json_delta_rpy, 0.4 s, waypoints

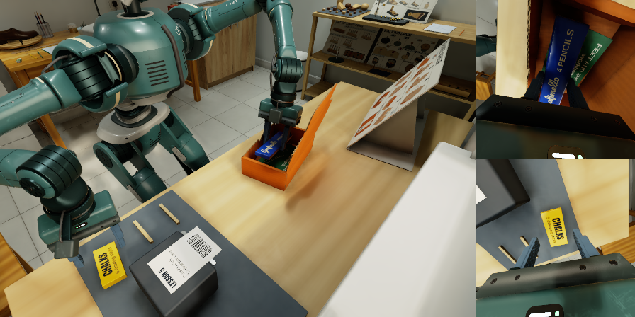R 304 -487 872, -1 0 -100, -48 -88 0, 67. L 476 -3 865, -1 -22 -98, 100 -4 0, 44. Base. Camera 678 -609 1339, -36 67 -64, 89 46 -1

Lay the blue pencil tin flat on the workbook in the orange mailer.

{"left": {"position": {"x": -0.1, "y": -1.2, "z": -17.0}, "rotation": {"roll": 5.5, "pitch": -0.1, "yaw": -0.4}, "grip": 0.30}}
